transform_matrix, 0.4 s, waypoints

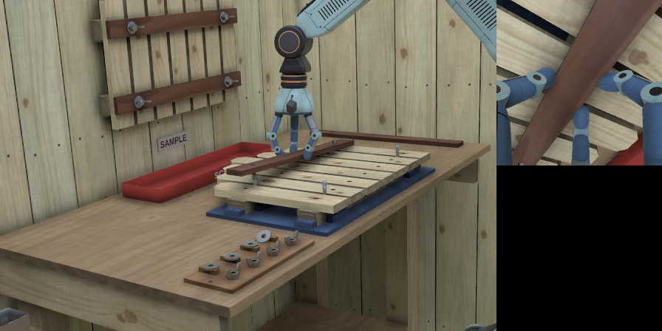R 490 98 84, 2 7 -100, 99 -15 1, 45, tips 0 -35 146, 23 16 145, -23 16 145. Base. Camera -215 1596 467, 47 -85 -24, -88 -47 -6
matrix: 0.147 0.989 0.018 0.490 0.987 -0.148 0.067 0.098 0.069 0.008 -0.998 0.084; gripper: 0.045; thumb: 0.000 -0.035 0.146; index: 0.023 0.016 0.145; middle: -0.023 0.016 0.145
base: 0.000 0.000 0.000

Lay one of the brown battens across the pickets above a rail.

matrix: 0.148 0.989 0.004 0.490 0.987 -0.148 0.056 0.098 0.056 -0.005 -0.998 0.109; gripper: 0.031; thumb: 0.000 -0.023 0.143; index: 0.020 0.007 0.143; middle: -0.021 0.007 0.143
